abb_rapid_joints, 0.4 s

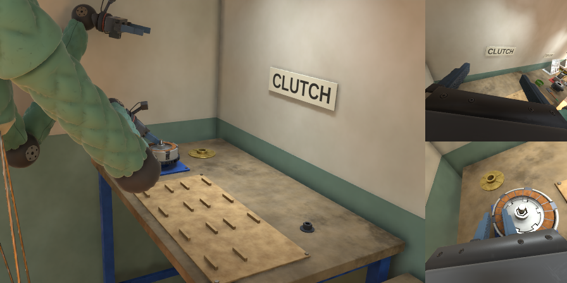R joints 38 -6 -73 79 -16 -84 -95, 744 315 908, 78 -6 -62, -15 -98 -9, 25. L joints 19 11 24 125 66 -85 151, 720 351 1298, 74 -65 -18, -66 -75 2, 110. Torso joints 885. Camera -54 -1024 1416, 59 74 -31, 79 -61 4
T_ROB_R: MoveAbsJ [38.3,-6.3,-72.9,78.5,-16.2,-84.1,-95.5], vmax, fine, tool0;
T_ROB_R: g_MoveTo 25.3;
T_ROB_L: MoveAbsJ [19.1,11.0,23.6,124.8,66.3,-85.0,150.9], vmax, fine, tool0;
T_ROB_L: g_MoveTo 110.0;
Set_torso [884.5];

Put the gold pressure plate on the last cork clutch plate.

T_ROB_R: MoveAbsJ [38.3,-6.4,-72.7,78.7,-16.2,-84.7,-95.5], vmax, fine, tool0;
T_ROB_R: g_MoveTo 36.8;
